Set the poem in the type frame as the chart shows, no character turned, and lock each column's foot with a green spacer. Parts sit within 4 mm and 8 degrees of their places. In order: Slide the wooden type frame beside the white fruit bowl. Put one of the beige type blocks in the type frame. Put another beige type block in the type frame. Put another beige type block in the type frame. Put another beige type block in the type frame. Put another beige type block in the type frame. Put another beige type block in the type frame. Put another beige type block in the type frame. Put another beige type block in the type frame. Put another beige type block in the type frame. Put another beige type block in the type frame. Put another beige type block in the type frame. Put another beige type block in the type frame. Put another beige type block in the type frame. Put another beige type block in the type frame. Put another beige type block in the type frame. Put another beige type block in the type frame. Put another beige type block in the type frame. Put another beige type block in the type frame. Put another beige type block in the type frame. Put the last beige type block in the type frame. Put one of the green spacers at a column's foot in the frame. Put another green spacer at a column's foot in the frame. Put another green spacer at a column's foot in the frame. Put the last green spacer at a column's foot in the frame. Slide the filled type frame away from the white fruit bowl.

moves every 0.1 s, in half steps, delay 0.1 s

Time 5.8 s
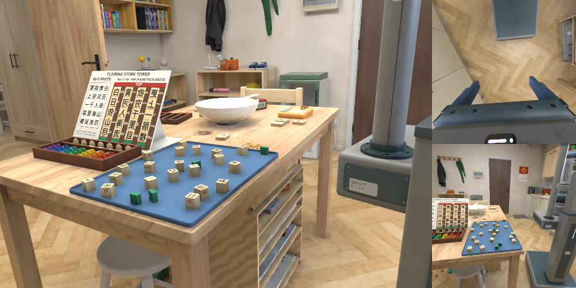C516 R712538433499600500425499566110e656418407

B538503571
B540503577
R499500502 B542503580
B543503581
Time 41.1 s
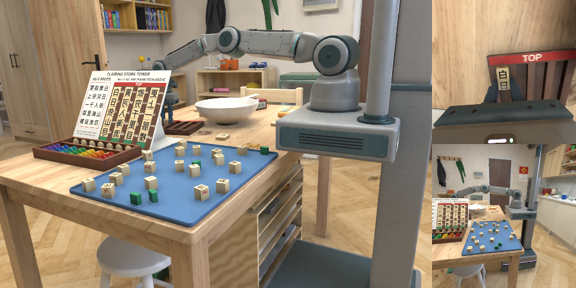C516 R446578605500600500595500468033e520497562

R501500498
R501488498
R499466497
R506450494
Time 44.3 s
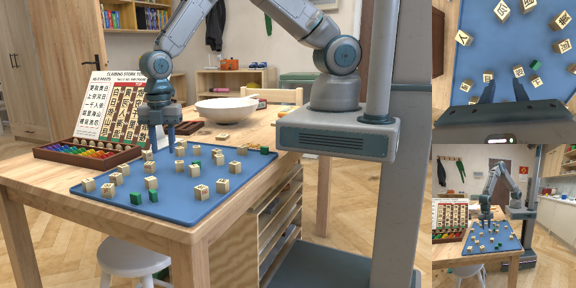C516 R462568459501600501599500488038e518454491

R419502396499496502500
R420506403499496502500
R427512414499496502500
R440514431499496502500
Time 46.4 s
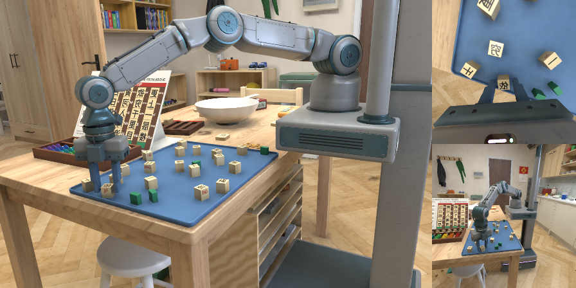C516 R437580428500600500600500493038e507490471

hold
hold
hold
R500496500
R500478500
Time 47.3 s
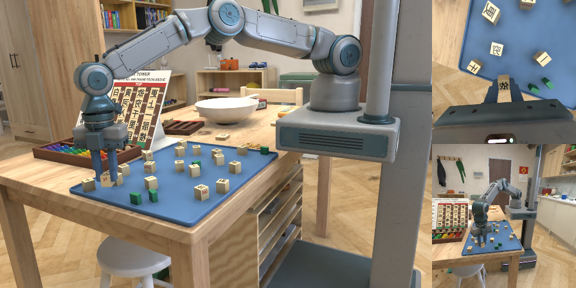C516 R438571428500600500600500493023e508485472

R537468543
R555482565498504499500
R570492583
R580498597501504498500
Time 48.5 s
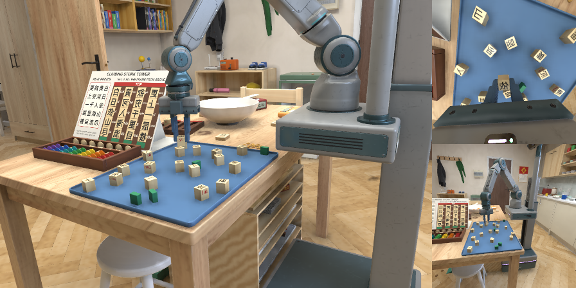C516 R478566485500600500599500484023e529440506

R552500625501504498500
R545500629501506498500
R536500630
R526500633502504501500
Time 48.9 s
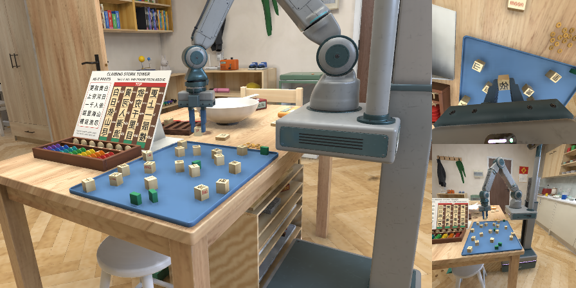C516 R488566511500600500598500480023e537435519

R515500635502506501500
R502498635
R490500634501504498500e509518563
R476500632500506500500
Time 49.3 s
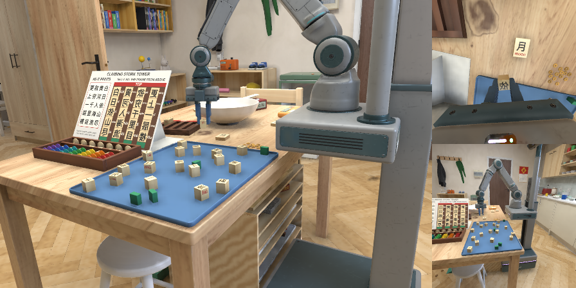C516 R490566539500600500597500478023e542436534

R460500628500506500500
R447500623502504501500
R434500618502504501500
R422500610502506501500
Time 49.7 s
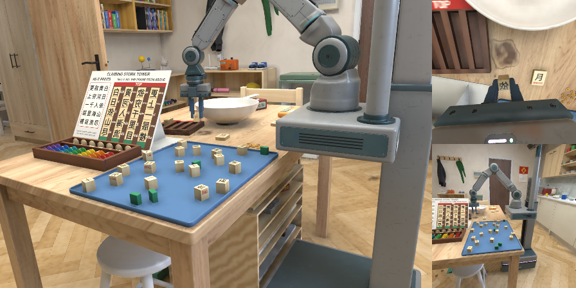C516 R481566565500600500597500474023e541443547

R414500603
R405502593502504501500
R399504585502506501500
R403508573
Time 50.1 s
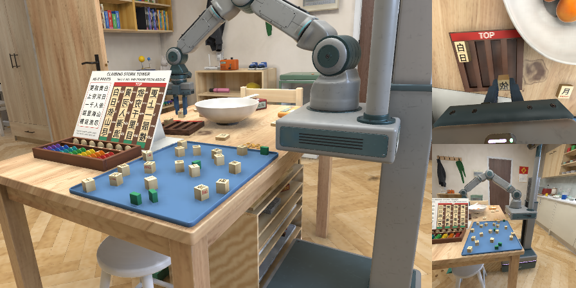C516 R462566586500600500596499471023e533459557

R410510561502504501500
R431512543
R451514525501502503500
R474508512
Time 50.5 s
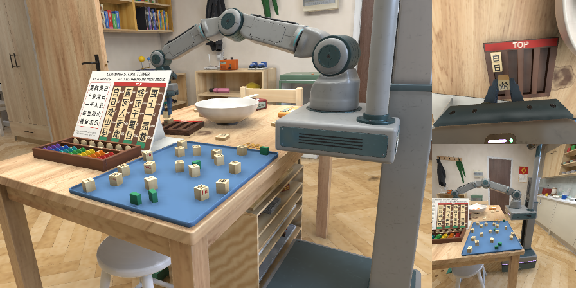C516 R446568598501600500595499468023e522482560

hold
R498498499500500500500
R501500498
hold
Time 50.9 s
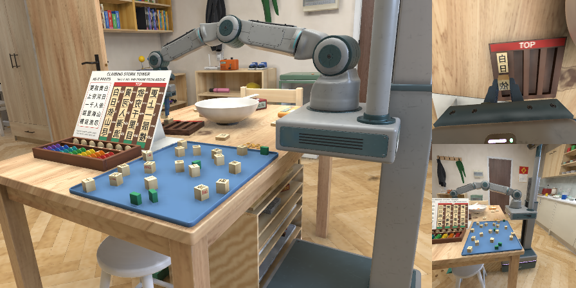C516 R444568599500600500595500468023e520488560

hold
hold
R499514497
R499528497
R500534500
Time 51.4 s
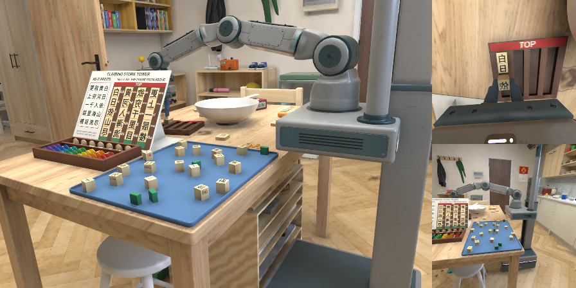C516 R444572598500600500595500468023e519489560

R501528503
R501522503
R501520503
R501516503
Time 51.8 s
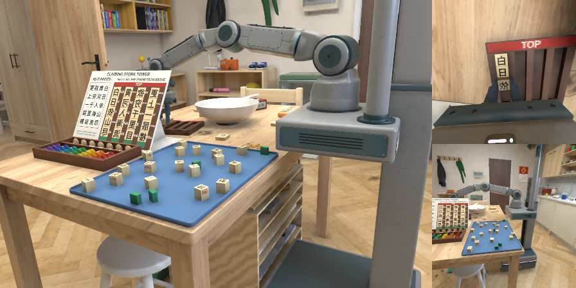C516 R444577599500600500595500468023e519492560

R501514503
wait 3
R500500500
hold
hold
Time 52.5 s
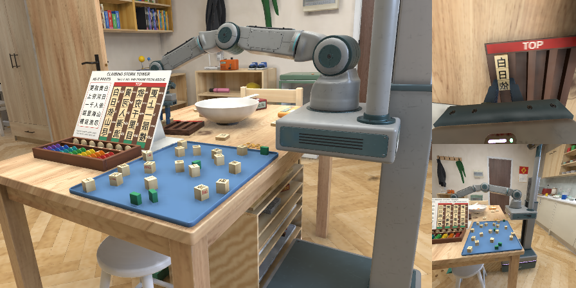C516 R444578599500600500595500468023e519493560

hold
R500500500500500500510
R500500500500500500508
hold
hold
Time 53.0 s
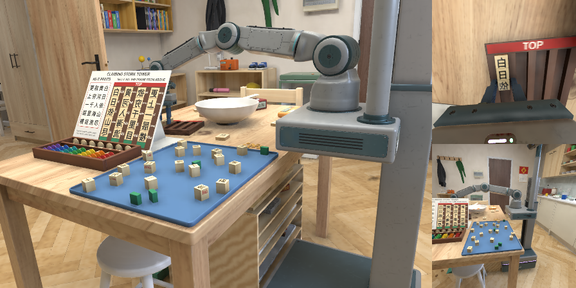C516 R444578599500600500595500468031e519493560

R500492500
R502472501
R507456498500504500500
R519452490500512500500
R537462479500524500507
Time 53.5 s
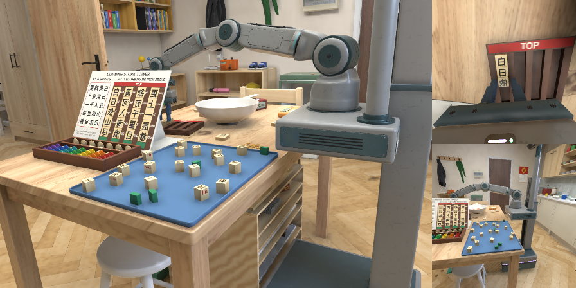C516 R444573599500600500594500467031e520489560

R561478467500538500500
R581492453500550500500
R594500440497560501500
R599500432498566499500
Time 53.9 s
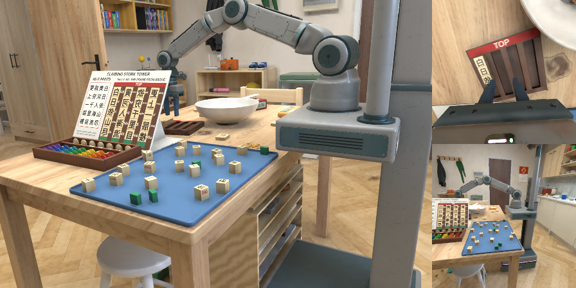C516 R456568593500600501583501444038e527469558

R600500424498568499500
R593500414498568499500
R585500407498568499500
R573500399498568499500
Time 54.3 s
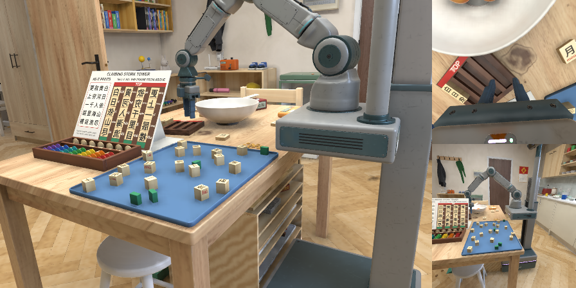C516 R478568575499600500542501409038e536446545

R555500388498566499500
R534500383498566499500
R509502380498568499500
R484502379498568499500
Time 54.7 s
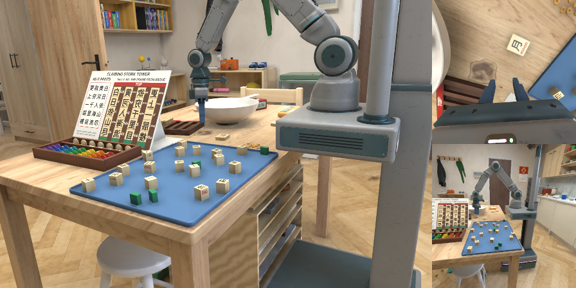C516 R489568552499600500494500400038e536438528

R459502383498568499500
R445506393498566499500
R439512410498560499500
R440514429498550499500
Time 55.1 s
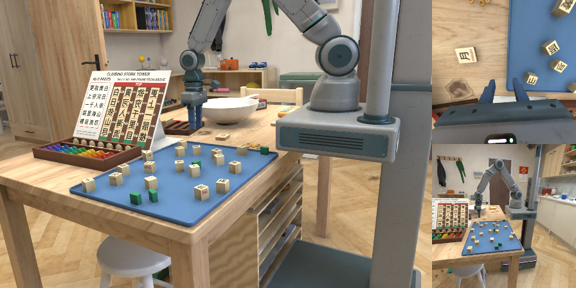C516 R482569531500600500453500412038e531439515

R454516451498536499500
R470514470500524500500
R486506486
hold
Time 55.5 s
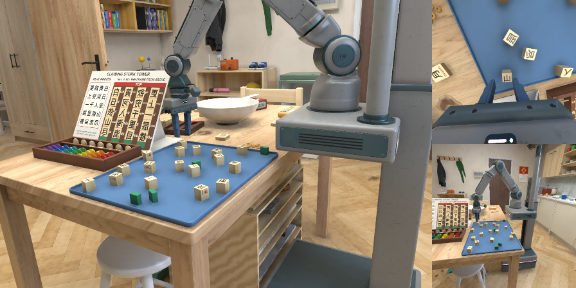C516 R472572520501600500430500428038e525444505

R499500502499500502500
hold
hold
hold
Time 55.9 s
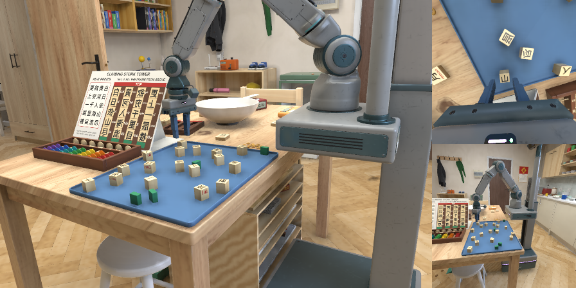C516 R472572519500600500429500430038e525445505

R500516500
R499532497
R499538497
R500532500
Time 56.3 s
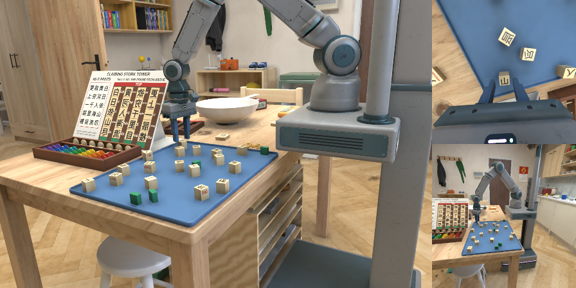C516 R472576519500600500429500429038e523447505

R502518501
hold
hold
hold
hold
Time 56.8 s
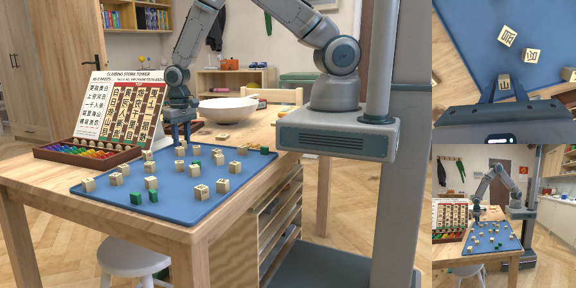C516 R472580519500600500429500429038e521449505

hold
hold
R498500499
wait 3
R500498500500500500478
hold
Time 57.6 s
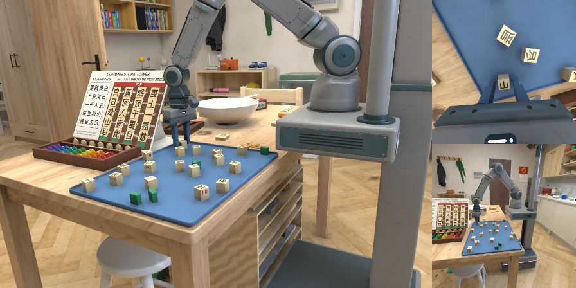C516 R471580519500600500429500429038e521449505

hold
hold
R500490500
R502468501
R504452501500500500490
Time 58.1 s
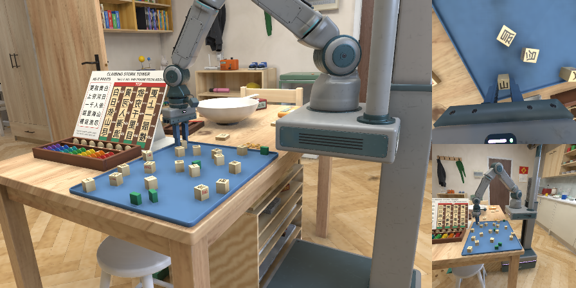C516 R471579519500600500429500429023e521449505

R509446505500496500500
R517452517500486500500
R530462534501474498500
R544476554501462498500
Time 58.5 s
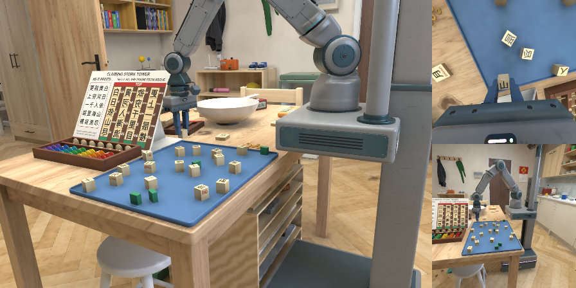C516 R473569520500600500432500426023e527442506

R556490574500448500500
R559498596500436500500
R553500613501430498500
R530500622501428498500
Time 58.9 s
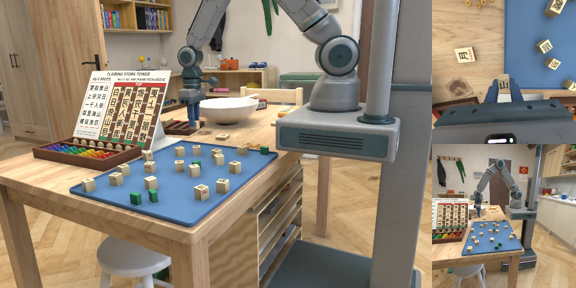C516 R484566535500600500462500407023e534437518

R504500625501426498500
R473500622500426500500e499532580
R446500612502426501500e486546574
R425500601502426501500
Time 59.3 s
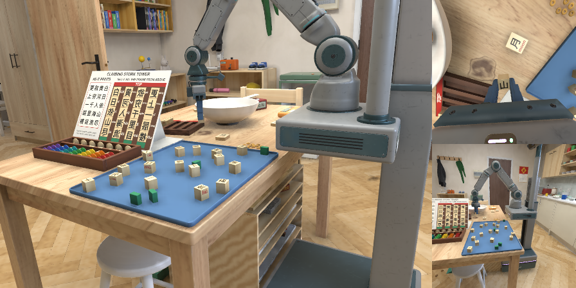C516 R483566563500600499521499402023e536443540

R410500591502426501500
R399502580502428501500
R391504571502428501500
R393506561502430501500
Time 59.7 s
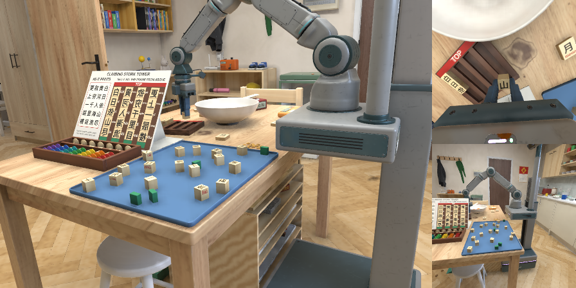C516 R464566581500600500568500426023e529460553

R401510551502436501500
R419512536502448501500
R440514525502462501500
R463512514502478501500
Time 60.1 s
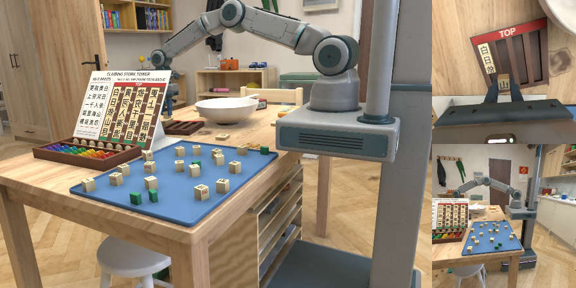C516 R447567591501600500591499458023e522477557

R483506505499490502500
hold
hold
hold
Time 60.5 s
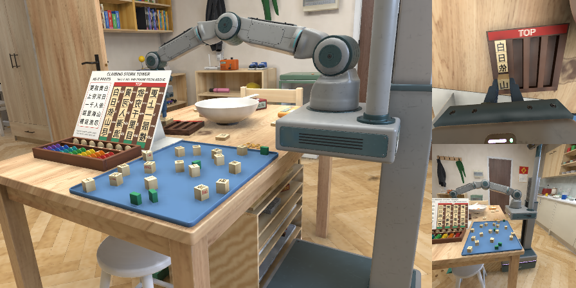C516 R442569593500600500595500468023e519485557

hold
R499512497
R499524497
R498530499
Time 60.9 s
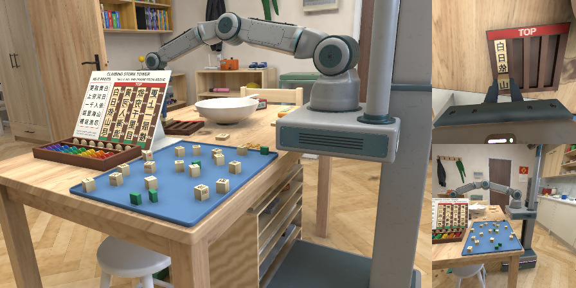C516 R442571592500600500595500468023e518486557

R499526502
R501522503
R501520503
R501516503
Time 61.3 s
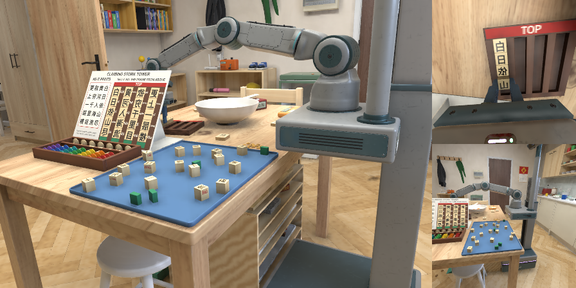C516 R442576593500600500595500468023e518489558

R501514503
hold
hold
hold
R502502501500500500510
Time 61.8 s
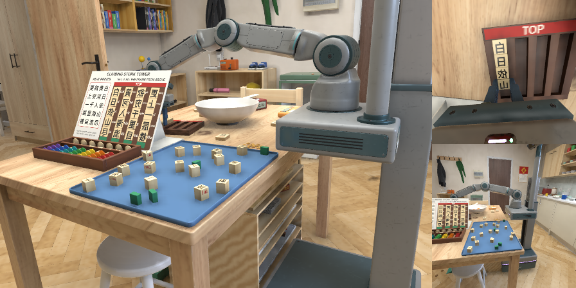C516 R442578593500600500595500467023e518491558

R502502501500500500508
hold
hold
R498486499
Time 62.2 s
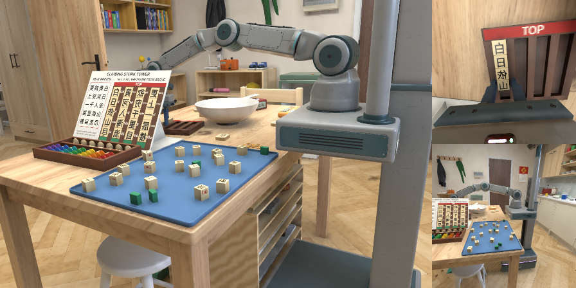C516 R442578593500600500595500467031e518491558

R498464499
R506450496500506500500
R520454492500518500500
R537470486500536500507
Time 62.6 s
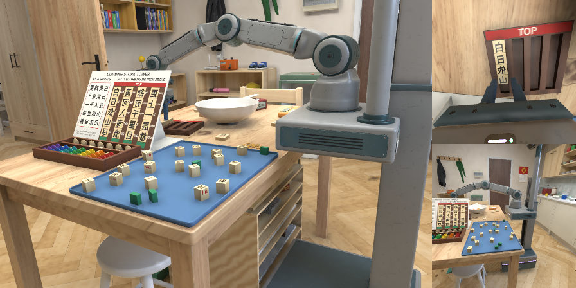C516 R443571592500600500593500464031e519486558

R554486475500556500500
R569494463500572500500
R578498454499584502500
R582498449497590501500
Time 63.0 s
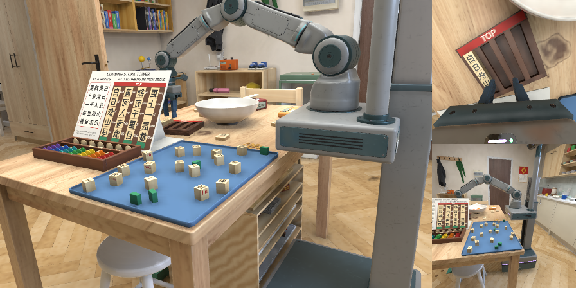C516 R457568585499600501564501423038e526464554

R582500443498594499500
R576500436498594499500
R572500430498594499500
R565500426498592499500
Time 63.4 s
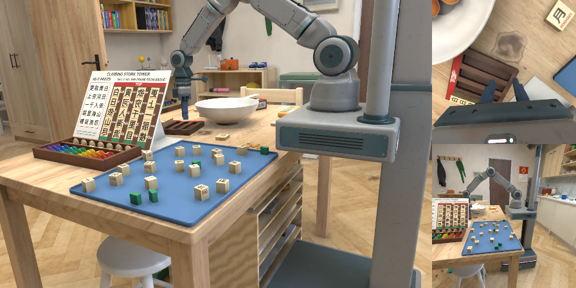C516 R471568574499600500510501400038e530453546

R559500419498592499500
R549500411498594499500
R538500407498594499500
R524500404498592499500
